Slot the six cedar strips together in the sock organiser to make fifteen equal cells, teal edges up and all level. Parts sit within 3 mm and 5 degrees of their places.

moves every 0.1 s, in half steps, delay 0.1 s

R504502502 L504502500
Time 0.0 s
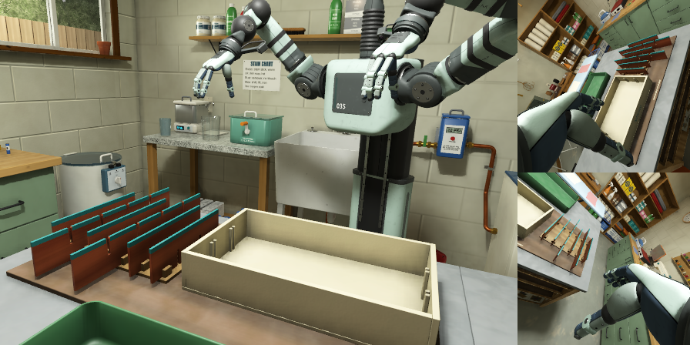C514 R473510498500600501424500435080t513490603i518589604m503590605r489590602e503445580 L559504425501600501577499564080t513510603i518411604m503411605r489410602e646459444

R504500500 B502499503
B507498512
L504502500 B513497525
B520495538
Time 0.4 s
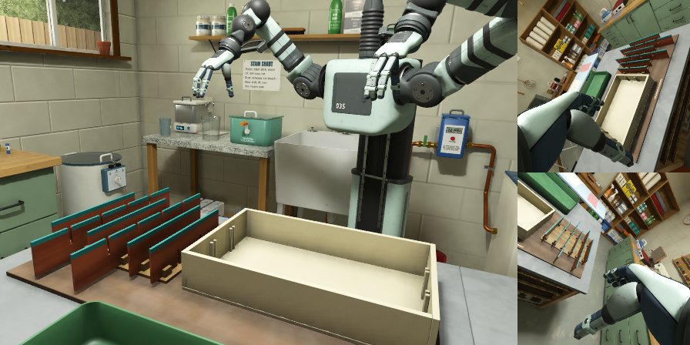C514 R473509495500600500426500433080t513490603i518589604m503590605r489590602e502445578 L561504424501600500575499566080t513510603i518411604m503411605r489410602e647459444

B526494548
B531493557
B535492565
B539491572
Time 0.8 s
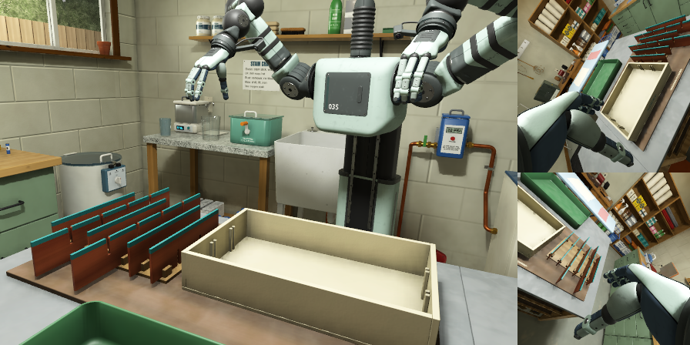C514 R473510465500600501439501421080t513490603i518589604m503590605r489590602e486445551 L571504411501600501562499579080t513510603i518411604m503411605r489410602e654459447

R511498502 B541492574
B542492577
B541493576
B540492574
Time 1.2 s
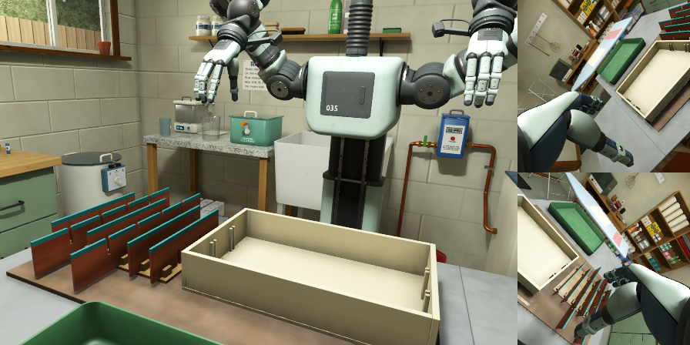C514 R484508433499600500456500410080t513490603i518589604m503590605r489590602e476445524 L591504400499600501545500589080t513510603i518411604m503411605r489410602e659459450

B538491568
B534492562
B529493554
B523495545
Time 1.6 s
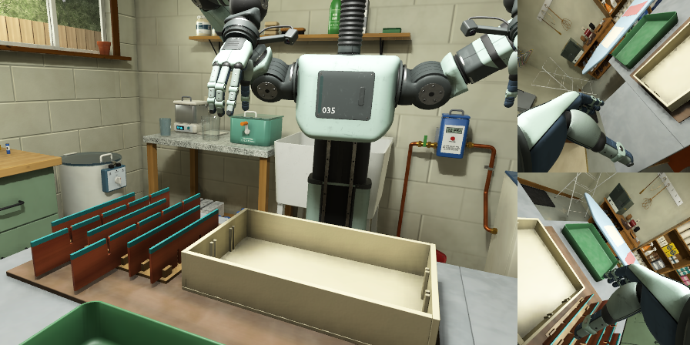C514 R492511402500600501475501403080t513490603i518589604m503590605r489590602e470446490 L604504391501600501526499597080t513510603i518411604m503411605r489410602e663457454

B517496533
B511497521
B505498509
hold
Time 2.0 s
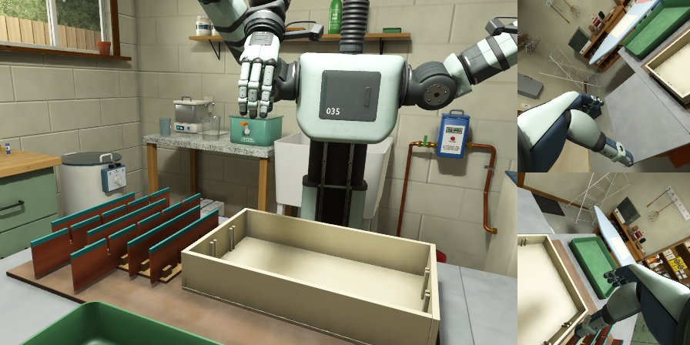C514 R502510390500600501484501401080t513490603i518589604m503590605r489590602e470446472 L614504389500600501517499598080t513510603i518411604m503411605r489410602e666458458

hold
hold
hold
hold
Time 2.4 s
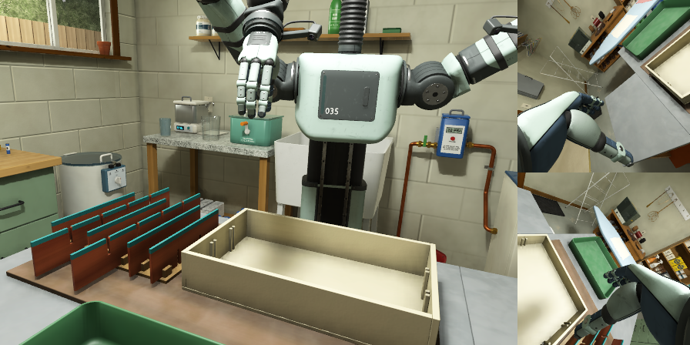C514 R501510391500600500484500401080t513490603i518589604m503590605r489590602e470446472 L614504390500600501517499598080t513510603i518411604m503411605r489410602e666457458

hold
hold
hold
hold
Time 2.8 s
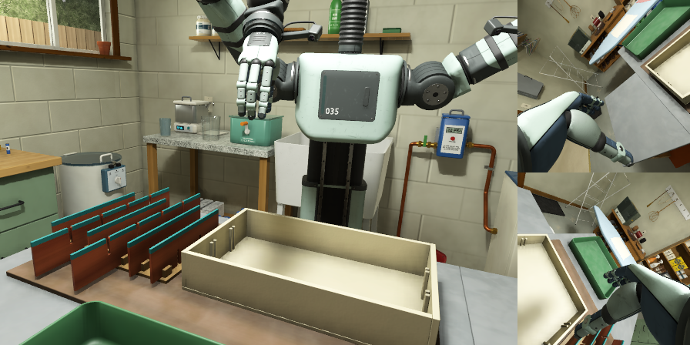C514 R501510391500600501484501401080t513490603i518589604m503590605r489590602e470446472 L614504389500600501517499598080t513510603i518411604m503411605r489410602e666457458

E498500
E481501
E451502
E418504
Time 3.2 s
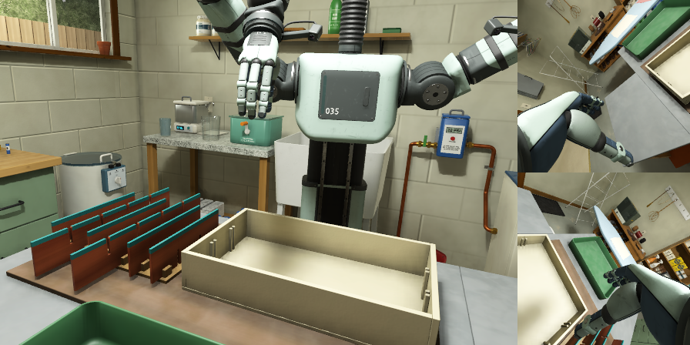C514 R501510391500600501483500401080t513490603i518589604m503590605r489590602e470446472 L614504389500600501517499598080t513510603i518411604m503411605r489410602e666457458

E394505
E387506
E401505
E432504
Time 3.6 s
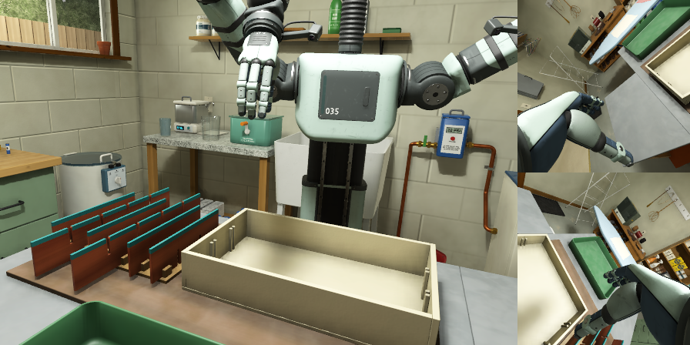C514 R501510391500600501484500401080t513490603i518589604m503590605r489590602e470446472 L614504389500600501517499598080t513510603i518411604m503411605r489410602e666457458

hold
hold
hold
hold
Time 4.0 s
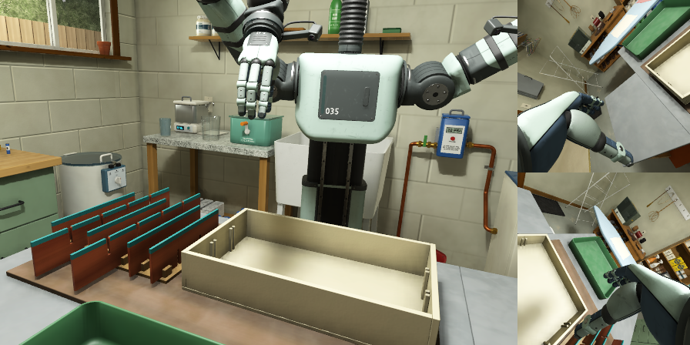C514 R501510391500600501484500401080t513490603i518589604m503590605r489590602e470446472 L614504389500600501517499598080t513510603i518411604m503411605r489410602e666457458

hold
hold
R484510509500488500500t500501500i500499500m500499500r500499500
R468522513500476500500t500504501i500496501m500496500r500496500
R459530516500470500500t500507501i500493501m500492500r500493500
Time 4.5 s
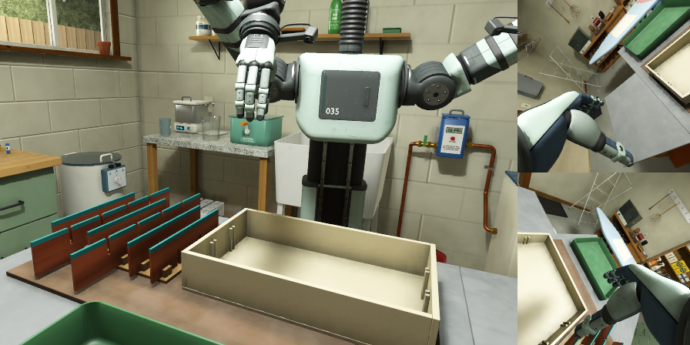C514 R499511391499600501489501401080t513490603i518588605m503589605r489589602e469447472 L614504389500600501517499598080t513510603i518411604m503411605r489410602e666457458

R455532518500466500500t500509501i500491501m500490500r500490500
R456532520499464498500t500511500i500490500m500489500r500489500
R456532520499464498500t500511500i500489500m500489500r500489500
R455532518500466500500t500511500i500489500m500489500r500489500
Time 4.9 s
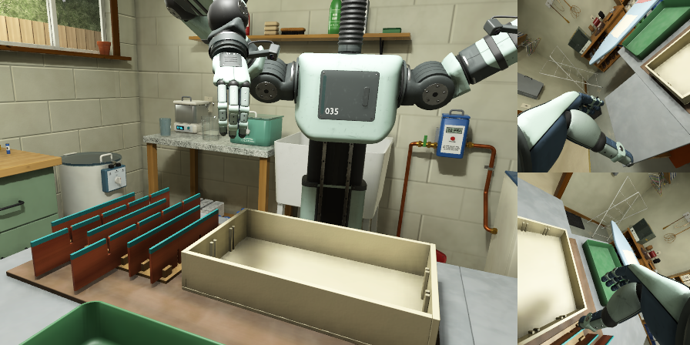C514 R490518395500600500515500401063t513501605i518577605m503578605r490578602e456454479 L614504389500600501517499598080t513510603i518411604m503411605r489410602e666457458

R457532517500466500500t500511500i500489500m500489500r500489500
R457532517500466500500t500512500i500489500m500488500r500489500
R458532519500464500500t500511500i500489500m500488500r500488500
R458532519500464500500t500510500i500495500m500492500r500493500
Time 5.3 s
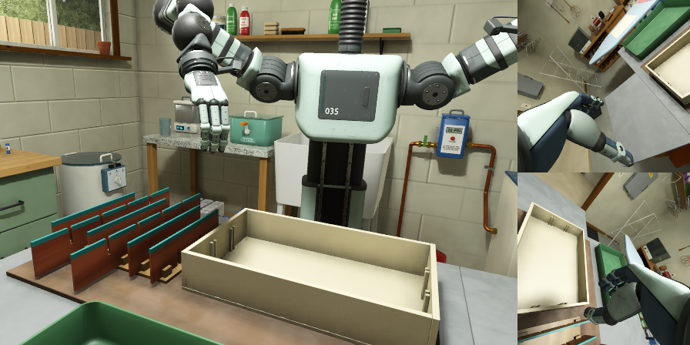C514 R481526398500600500540500408037t513514605i518564606m503564605r490564602e448462484 L614504389500600501517499598080t513510603i518411604m503411605r489410602e666457458

R457530517500466500500t500503500i500494500m500495500r500495500
R457530517500466500500t500503500m500497500r500497500
R458532519500466500500t500502499r500497500
R458532519500466500500t501511497i500494498m500496499
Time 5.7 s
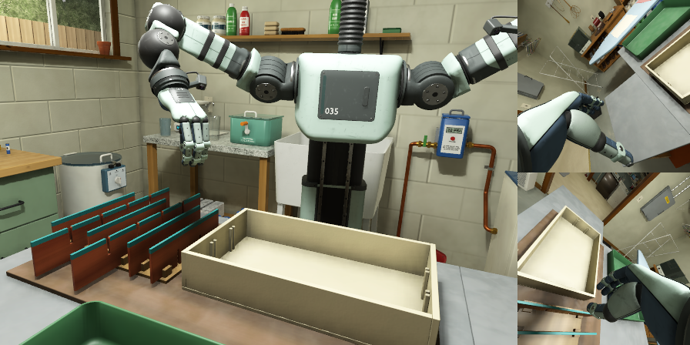C514 R471533402500600500563500422023t513520605i518557606m503557605r490557602e444468487 L614504389500600501517499598080t513510603i518411604m503411605r489410602e666457458

R458532519500466500500t500502500i500499500m500499500
R459530516498464501500t500504499i500497499m500498499
R460532518498464501500t499496502i500502501m500501501
R460532518500466500500m500501500
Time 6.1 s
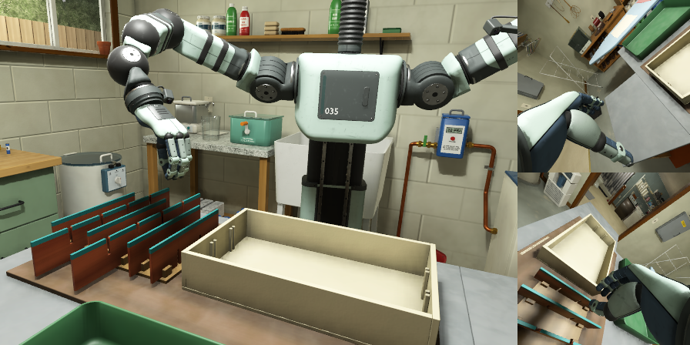C514 R461541406500600499583499444016t513526604i518554605m503555605r490556602e444471485 L613504389500600501517499598080t513510603i518411604m503411605r489410602e666457458

R457534517501466502500
R459542516501466502500t500499500
R465550515500470500500
R476552511500480500500
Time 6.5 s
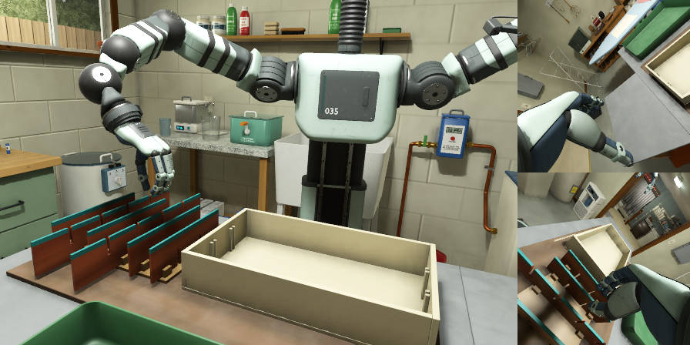C514 R453549409500600500593500463020t512523605i518555605m503556605r490556602e445472479 L614504389500600501517499598080t513510603i518411604m503411605r489410602e666457458

R488544507500490500500
R496526505
hold
hold
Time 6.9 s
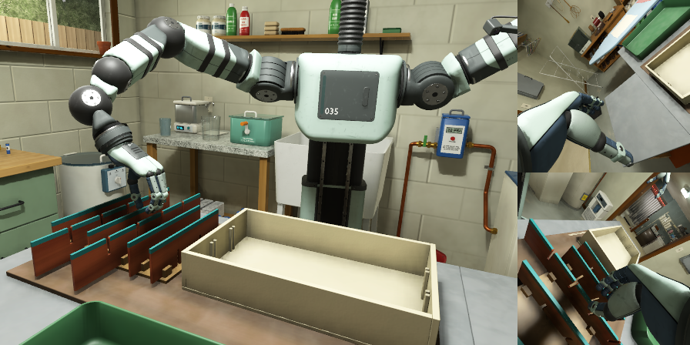C514 R450557410500600500595500470020t512523605i518555605m503556605r490556602e446476475 L613504389500600501517499598080t513510603i518411604m503411605r489410602e666457458

hold
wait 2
R502498504
hold
hold
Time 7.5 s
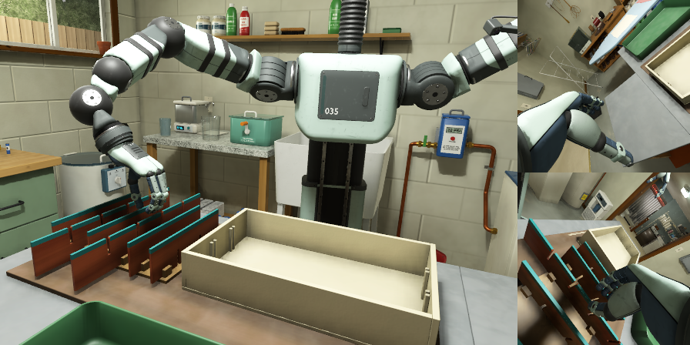C514 R450556410500600500595500470020t512523605i518555605m503556605r490556602e446476475 L613504389500600501517499598080t513510603i518411604m503411605r489410602e666457458

hold
R499510503498498501500
R495524503498496501500
R495530503
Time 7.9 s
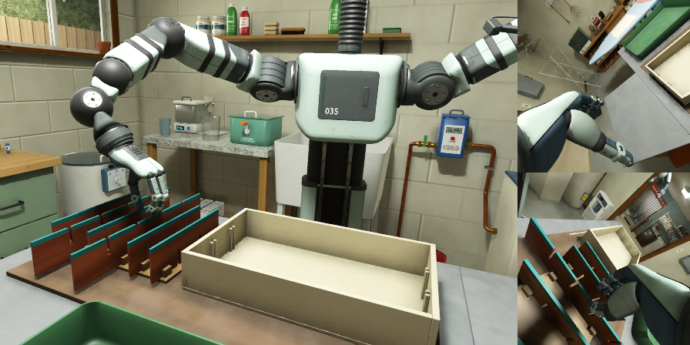C514 R450558410500600500596500471020t512523605i518555605m503556605r490556602e446477475 L614504389500600501517499598080t513510603i518411604m503411605r489410602e666457458

R498530501
R501528502
R502526504
hold
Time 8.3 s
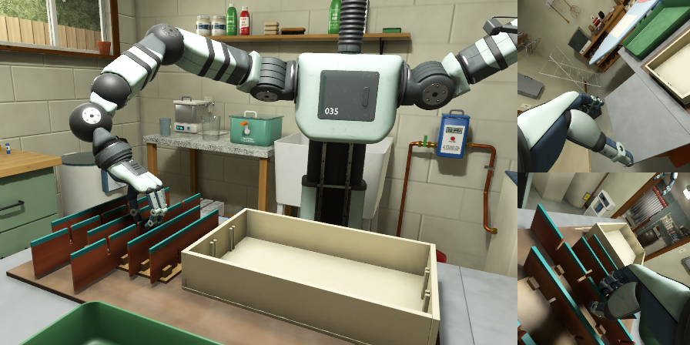C514 R449565410500600500596500472020t512523605i518555605m503556605r490556602e446480473 L613504389500600501517499598080t513510603i518411604m503411605r489410602e666457458

R501502502
hold
Rt500504500i500496500m500497500r500496500
Rt500505500i500494500m500495500r500495500
Rt500505500r500495500
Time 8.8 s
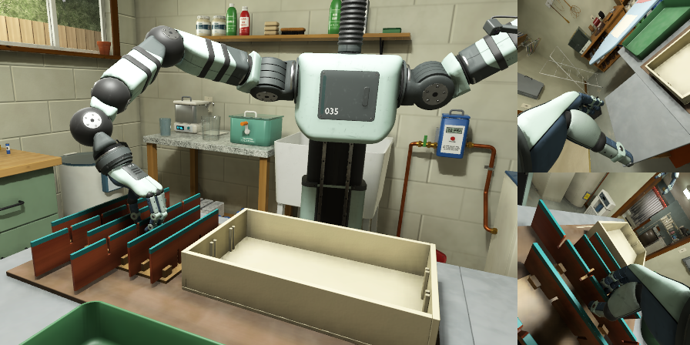C514 R449566410500600500596500472017t513524605i518554606m503554605r490554602e445482473 L614504389500600501517499598080t513510603i518411604m503411605r489410602e666457458

Rt500505500i500494500m500495500r500495500
Rt500505500i500494500m500495500r500495500
Rt500505500i500494500m500495500r500495500
Rt500505500i500494499m500495500r500494500
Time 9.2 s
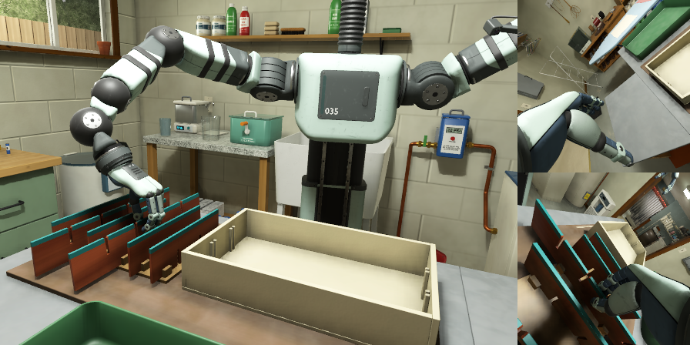C514 R449566410500600500596500472004t513530605i518546606m503547605r490547602e445481473 L614504389500600501517499598080t513510603i518411604m503411605r489410602e666457458

Rt500502500i500498499m500495500r500495500
Rt500502499i500496499m500500499r500495500
Rt500504498r500495500
Ri500495499m500501500
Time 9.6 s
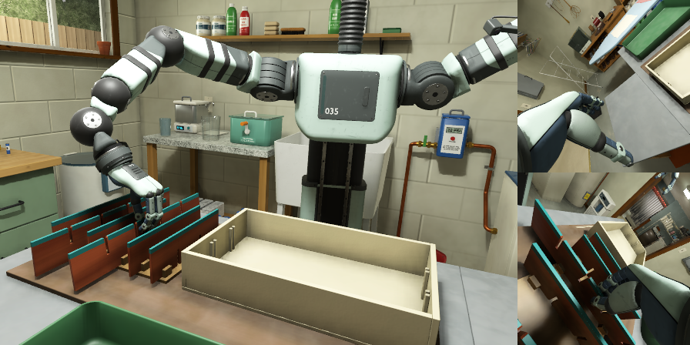C514 R449566410500600500596500472002t513531605i518546606m503545605r489542603e445481473 L614504389500600501517499598080t513510603i518411604m503411605r489410602e666457458

Rr500498499
Rr500498499
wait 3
R499488503
R499476503
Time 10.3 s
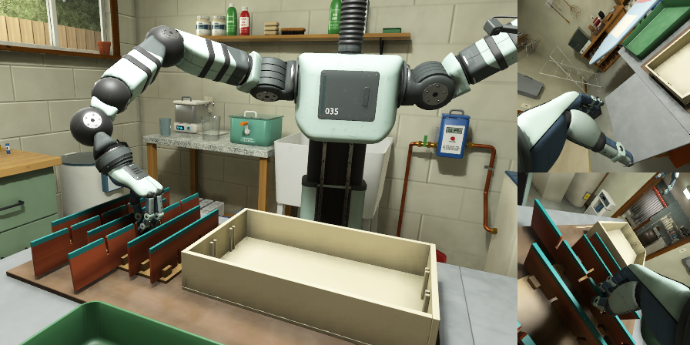C514 R449566410500600500596500472002t513531604i518545606m503545605r489541603e445481473 L614504389500600501517499598080t513510603i518411604m503411605r489410602e666457458

R501466502
R502460504
R504446503e502478508
R504434503e505474509
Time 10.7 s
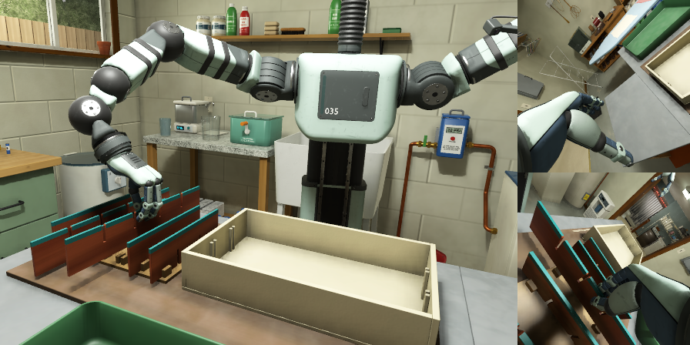C514 R449560410500600499596500471002t513530604i518545606m503545605r489540603e446478474 L613504389500600501517499598080t513510603i518411604m503411605r489410602e666457458

R502436504
R501448502
R501470502
R501490502
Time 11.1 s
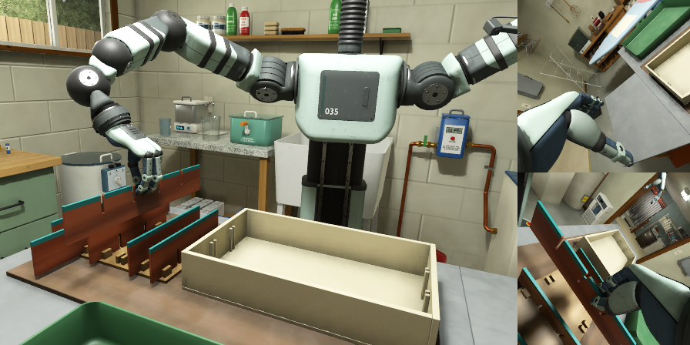C514 R449547410500600499596500471002t513530604i518545606m503545605r489540603e447472477 L614504389500600501517499598080t513510603i518411604m503411605r489410602e666458458

hold
hold
R520492491500512500500
R540488482500524500500
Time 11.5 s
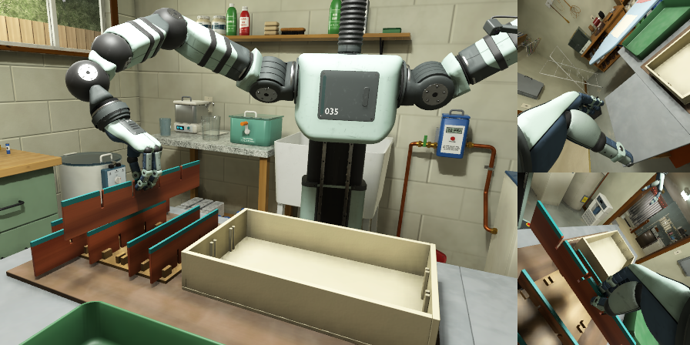C514 R449546410500600500596500470002t513530604i518545606m503545605r489540603e447471477 L613504389500600501517499598080t513510603i518411604m503411605r489410602e666458458

R550486479500532500500
R554486475500536500500
R557488471499538498500
R557492471499536498500
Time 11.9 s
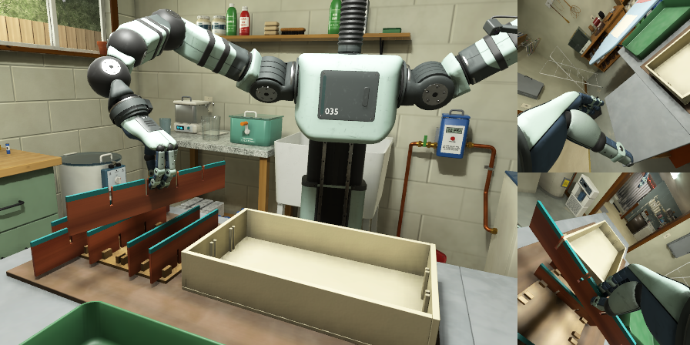C514 R459544405500600500587500451002t513530604i518545606m503545605r489540603e445472481 L614504389500600501517499598080t513510603i518411604m503411605r489410602e666458458

R556496474499536498500
R556498474499538498500
R558498473499538498500
R558498473499536498500e510502476
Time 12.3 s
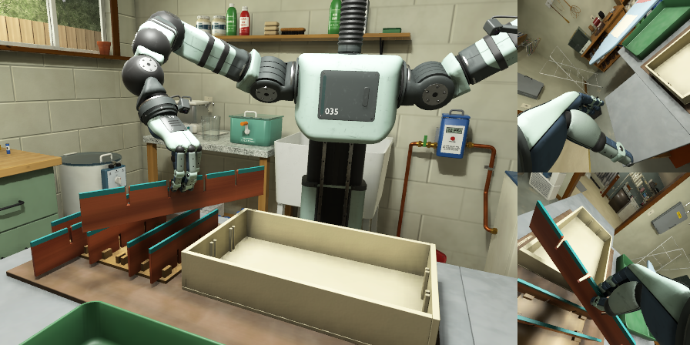C514 R471543398501600500570499429002t513530604i518545606m503545605r489540603e445472481 L614504389500600501517499598080t513510603i518411604m503411605r489410602e666458458

R557498471500536500500e514500472
R555500472500536500500
R555498472497536499500
R558498473499538498500
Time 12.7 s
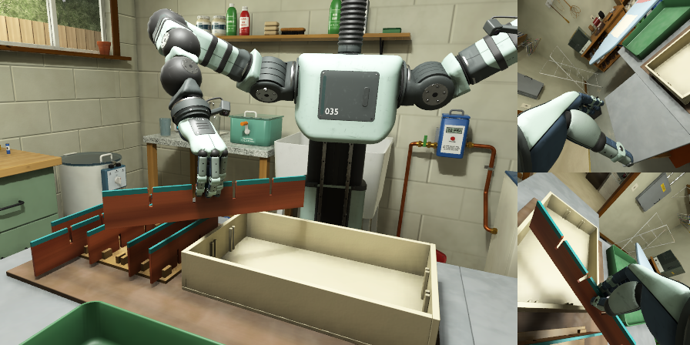C514 R483543392501600500548499412002t513530604i518545606m503545605r489540603e448472475 L614504389500600501517499598080t513510603i518411604m503411605r489410602e666458458

R556498474499536498500
R558500473499536498500
R556500474500538500500
R555498472500538500500
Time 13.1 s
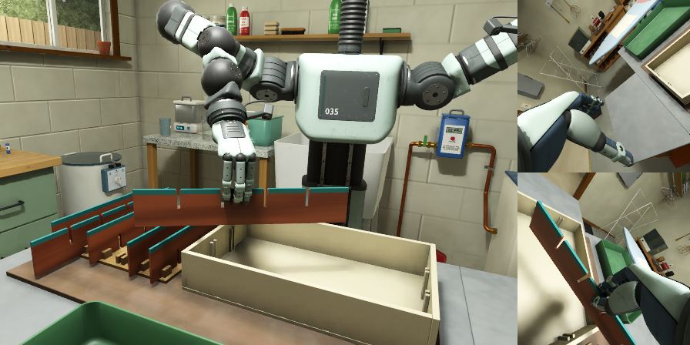C514 R495543385502600499522498403002t513530604i518545606m503545605r489540603e456468466 L614504389500600501517499598080t513510603i518411604m503411605r489410602e666458458

R555500472499536498500
R556502474499536498500
R553508476499536498500e571506447
R547514478499532498500
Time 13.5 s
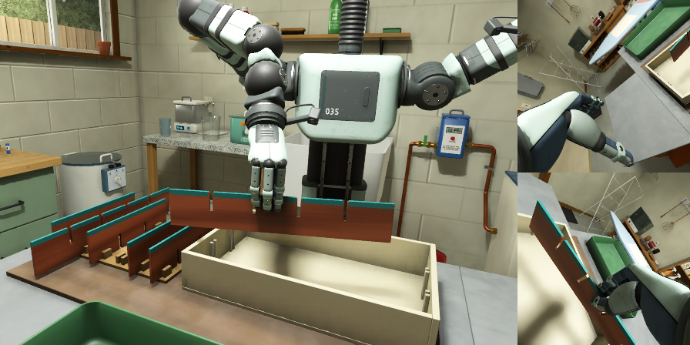C514 R509544378502600498491499400002t513530604i518545606m503545605r489540603e474466451 L614504389500600501517499598080t513510603i518411604m503411605r489410602e666457458

R538518481500526500500
R531518485500520500500
R515510494500512500500
R504502500
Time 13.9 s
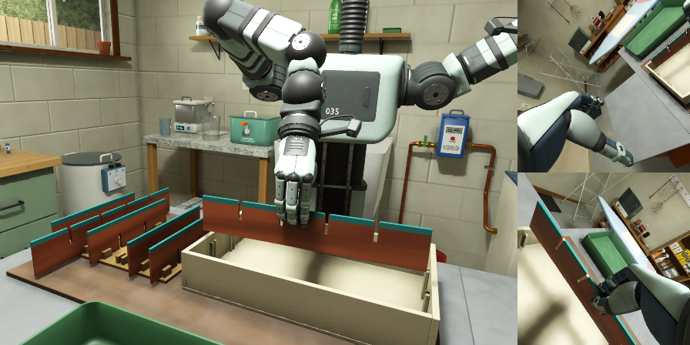C514 R516548374502600498475499403002t513530604i518545606m503545605r489540603e483468446 L614504389500600501517499598080t513510603i518411604m503411605r489410602e666457458

hold
hold
hold
hold
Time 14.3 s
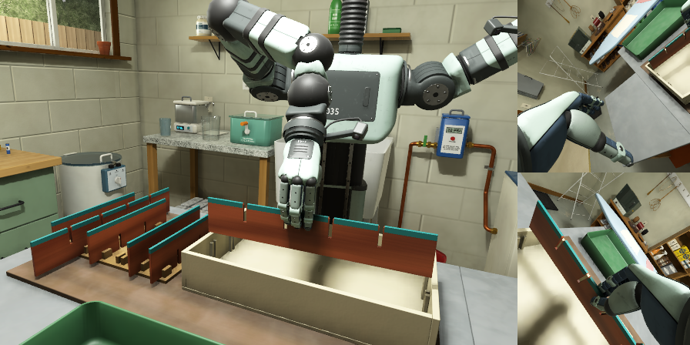C514 R517548373502600498473499404002t513530604i518545606m503545605r489540603e484468445 L614504389500600501517499598080t513510603i518411604m503411605r489410602e666457458

R497498504
R495498503
hold
hold
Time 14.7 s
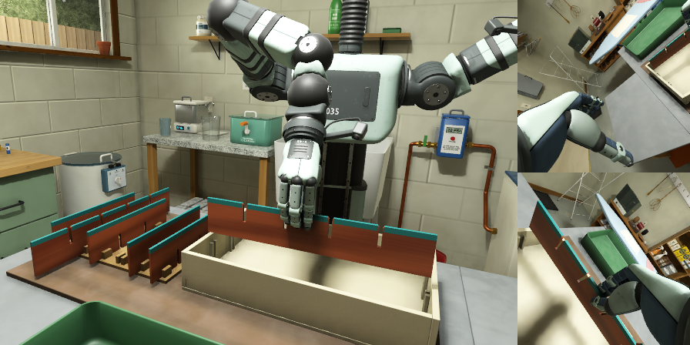C514 R517548373502600498473499404002t513530604i518545606m503545605r489540603e484468445 L614504389500600501517499598080t513510603i518411604m503411605r489410602e666457458

hold
R506500511
R513502516
R512504514
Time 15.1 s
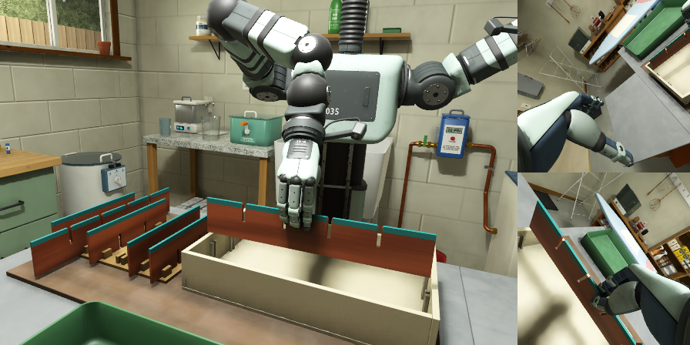C514 R518548374502600498473499404002t513530604i518545606m503545605r489540603e485468445 L614504389500600501517499598080t513510603i518411604m503411605r489410602e666458458

R504506507
R499510503
R496512502
R495508503
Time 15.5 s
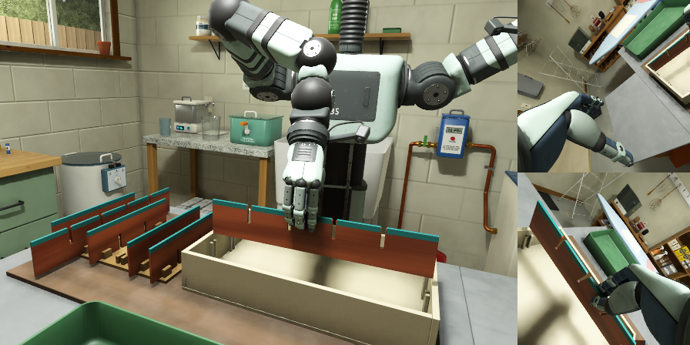C514 R519550375502600498473499404002t513530604i518545606m503545605r489540603e485469444 L614504389500600501517499598080t513510603i518411604m503411605r489410602e666458458

R496506505
R497504504499500503500
R499506503
R501506502501500502500
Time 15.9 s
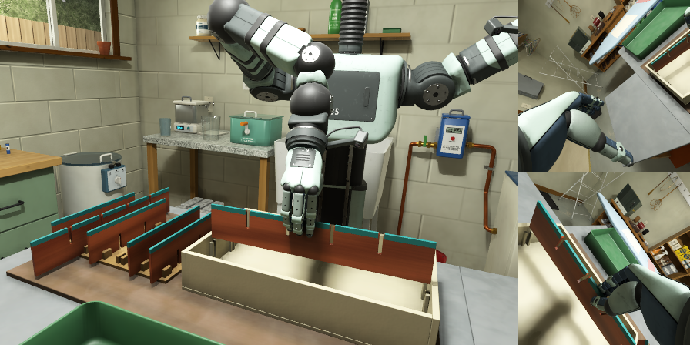C514 R518552375501600498473498404002t513530604i518545606m503545605r489540603e485470444 L614504389500600501517499598080t513510603i518411604m503411605r489410602e666458458

R501504502501500502500
hold
hold
hold
